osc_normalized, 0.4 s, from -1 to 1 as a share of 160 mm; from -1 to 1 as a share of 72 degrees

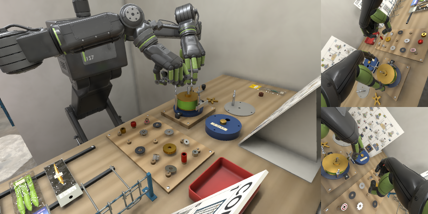R 532 25 174, 0 1 -100, 91 42 0, 17, tips 16 25 106, 17 69 108, 6 44 74, -10 40 66, -22 39 60. L 485 157 164, -1 1 -100, -82 57 2, 94, tips 15 8 124, 24 -101 125, 6 -102 125, -10 -40 66, -22 -39 59. Base. Camera 920 -343 408, -67 55 -49, 66 75 -7

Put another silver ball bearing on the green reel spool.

[-0.068, -0.027, -0.090, -0.001, 0.001, 0.035, 0.61, 0.000, -0.012, 0.006, -0.006, 0.007, 0.000, 0.000, 0.000, 0.000, 0.000, 0.000, 0.000, 0.000, 0.000, 0.000, 0.033, 0.088, 0.013, -0.001, 0.001, 0.011, -0.97, 0.000, 0.000, 0.000, 0.000, 0.000, 0.000, 0.000, 0.000, 0.000, 0.000, 0.000, 0.000, 0.000, 0.000, 0.000, 0.000, 0.000, 0.000]
